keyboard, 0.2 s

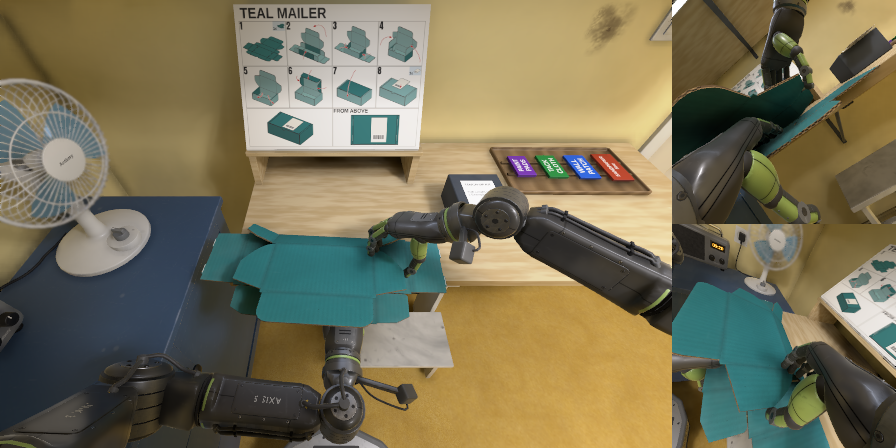R 105 497 341, -24 97 -9, -80 -14 58, 61, tips 15 9 124, 21 85 125, 5 84 124, -13 85 122, -28 86 109. L 33 583 298, 4 69 72, -4 72 -69, 96, tips 28 21 116, 21 -109 123, 4 -111 125, -13 -108 121, -28 -104 102. Base. Head 0 49. Camera 1410, 0 75 66, 100 0 0

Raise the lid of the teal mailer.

R> a1 r15 k2 e1 j2 x1 index 0 -1 0 L> index 0 -1 -1 middle 0 -3 0
